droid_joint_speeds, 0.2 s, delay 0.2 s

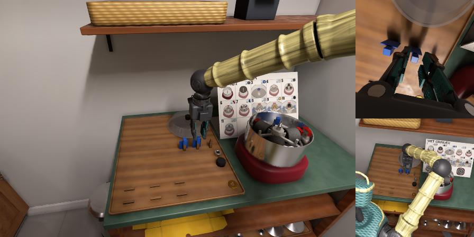R joints 130 16 46 100 -52 -60 41, 725 3 97, 0 -1 -100, 30 -96 1, 28. Torso joints 559. Base. Head 8 34. Camera 138 12 566, 82 11 -56, 14 -99 0

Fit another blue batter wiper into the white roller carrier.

[-0.02, -0.02, -0.02, 0.00, -0.01, 0.04, 0.01, 0.75, -0.004, 0.000, 0.000, 0.00, 0.00, 0.00]
